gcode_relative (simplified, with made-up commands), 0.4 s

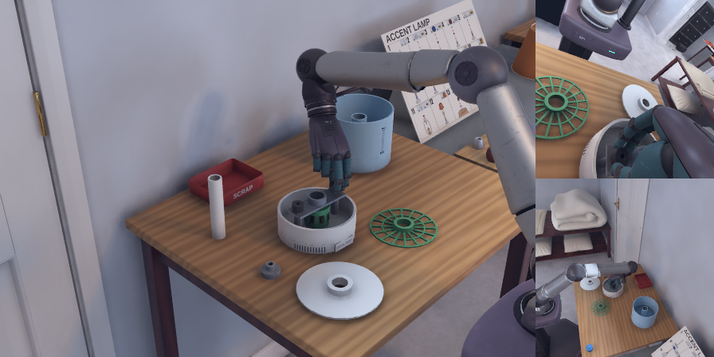R 547 9 99, 0 1 -100, -86 51 0, 16, tips 14 31 124, 24 61 125, 6 63 125, -10 43 56, -22 42 51. Base. Camera -273 967 867, 63 -59 -52, -69 -72 -2

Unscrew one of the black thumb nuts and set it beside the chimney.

G91 G1 X-0.3 Y0.0 Z7.7 A0.0 B0.0 C0.0 S1.0
